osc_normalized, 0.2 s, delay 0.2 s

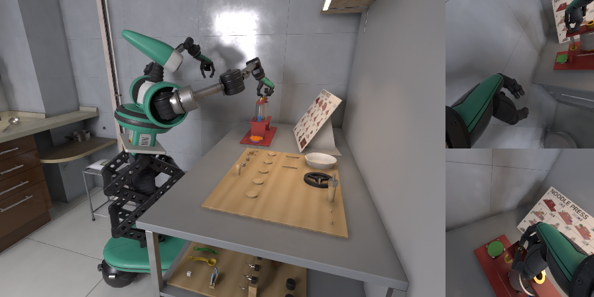R 696 -59 219, 2 25 -97, 97 -25 -4, 7, tips 18 31 107, 19 61 108, 7 45 65, -10 42 58, -22 41 52. L 468 240 329, 6 0 -100, -100 0 -6, 28, tips 16 -25 124, 24 -68 126, 6 -68 125, -10 -40 66, -22 -39 59. Base. Camera -197 -1273 447, 43 84 -35, 89 -45 0

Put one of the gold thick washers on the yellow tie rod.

[0.000, 0.000, 0.000, 0.000, 0.000, 0.000, 1.00, 0.000, 0.000, 0.000, 0.000, 0.000, 0.000, 0.000, 0.000, 0.000, 0.000, 0.000, 0.000, 0.000, 0.000, 0.000, 0.000, 0.000, 0.000, 0.000, 0.000, 0.000, 0.41, 0.000, 0.000, 0.000, 0.000, 0.000, 0.000, 0.000, 0.000, 0.000, 0.000, 0.000, 0.000, 0.000, 0.000, 0.000, 0.000, 0.000, 0.000]
